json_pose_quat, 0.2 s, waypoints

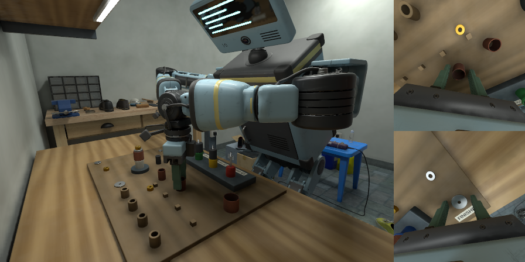R 374 -237 23, 0 -1 -100, -46 -89 1, 52. L 539 84 37, 0 0 -100, -71 -70 0, 43. Base. Camera 780 526 308, -55 -80 -25, -82 57 -3
{"right": {"position": [0.374, -0.237, 0.023], "rotation": [0.006, 0.971, -0.238, 0.004], "gripper": 0.052}, "left": {"position": [0.539, 0.084, 0.037], "rotation": [0.002, 0.923, -0.384, 0.001], "gripper": 0.043}, "base": [0.000, 0.000, 0.000]}

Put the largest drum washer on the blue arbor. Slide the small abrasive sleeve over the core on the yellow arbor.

{"right": {"gripper": 0.030}, "left": {"gripper": 0.025}}
